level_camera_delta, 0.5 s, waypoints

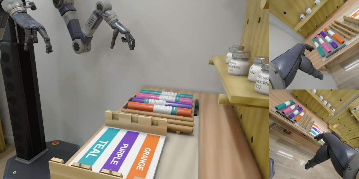R -389 91 828, 0 100 0, 93 0 -36, 96, tips 15 -12 123, 23 106 124, 6 106 125, -10 40 67, -21 39 60. L -68 106 1125, 0 100 0, -93 0 35, 96, tips 15 12 123, 23 -106 124, 6 -106 125, -10 -39 72, -21 -38 70. Base. Camera 395, 1 29 96, 100 -2 0

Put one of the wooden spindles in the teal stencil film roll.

R507503502500493500481t500514501i500485501m500487500r500501500l500500500 L494505499500507500481t500486501i500515501m500513500r500499494l500499490
